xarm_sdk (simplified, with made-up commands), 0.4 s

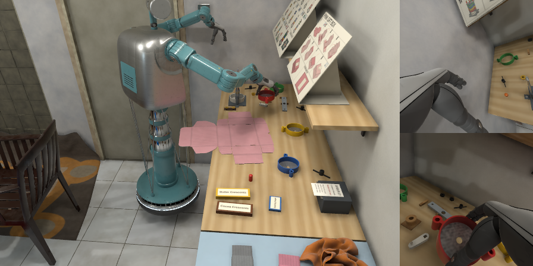R 537 -428 141, 25 22 -94, 70 -71 2, 96, tips 14 -12 123, 21 101 125, 4 100 125. L 552 37 371, 0 0 -100, -100 0 0, 96, tips 15 12 123, 21 -106 124, 4 -106 125. Base. Camera -853 -1611 988, 50 69 -53, 79 -61 -5
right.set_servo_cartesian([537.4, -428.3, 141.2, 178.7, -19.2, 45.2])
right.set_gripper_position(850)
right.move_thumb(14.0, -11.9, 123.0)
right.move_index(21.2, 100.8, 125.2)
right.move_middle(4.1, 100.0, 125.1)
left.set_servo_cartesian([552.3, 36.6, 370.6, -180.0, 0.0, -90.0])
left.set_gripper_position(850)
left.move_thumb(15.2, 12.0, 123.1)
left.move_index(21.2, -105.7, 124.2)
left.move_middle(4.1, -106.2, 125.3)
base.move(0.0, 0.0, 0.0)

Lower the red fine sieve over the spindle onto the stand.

right.set_servo_cartesian([537.7, -363.4, 227.5, 178.9, -19.2, 45.3])
right.set_gripper_position(733)
right.move_thumb(14.9, 7.1, 127.0)
right.move_index(20.2, 89.4, 127.0)
right.move_middle(4.3, 90.9, 125.3)
left.set_servo_cartesian([552.1, 36.6, 370.7, -180.0, 0.0, -90.0])
base.move(0.0, -0.1, 0.0)
